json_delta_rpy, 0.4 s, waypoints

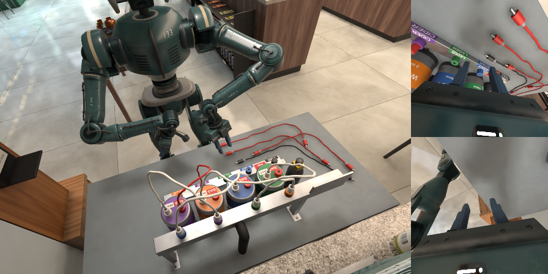R 297 -107 109, -10 -40 -91, 97 -24 0, 46. L 399 171 116, 36 17 -92, -42 91 0, 45. Base. Camera 929 -5 868, -63 11 -76, 29 95 -10

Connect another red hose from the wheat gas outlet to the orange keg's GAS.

{"right": {"position": {"x": -28.6, "y": -2.0, "z": -11.2}, "rotation": {"roll": -9.5, "pitch": 2.5, "yaw": 9.1}}, "left": {"position": {"x": -6.4, "y": 22.1, "z": 7.0}, "rotation": {"roll": 2.4, "pitch": -5.6, "yaw": -29.7}, "grip": 0.44}, "base": {"forward": 0.2, "left": 0.0, "turn_left": 0.0}}
